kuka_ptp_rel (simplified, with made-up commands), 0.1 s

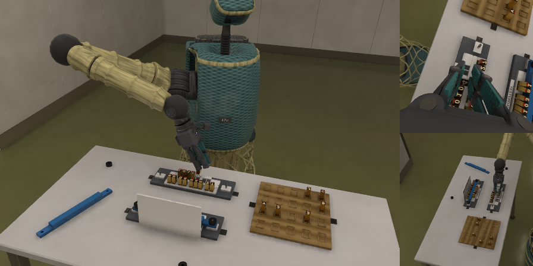R joints 138 53 48 134 112 46 -7, 549 -117 977, 14 41 -90, 95 -30 1, 18. Torso joints 544. Base. Camera 1622 -180 1703, -87 4 -49, 3 100 2

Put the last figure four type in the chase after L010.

PTP_REL {A1 -0.24, A2 -0.09, A3 -0.31, A4 0.22, A5 -0.63, A6 -0.45, A7 0.35}
GRIP(0.0)
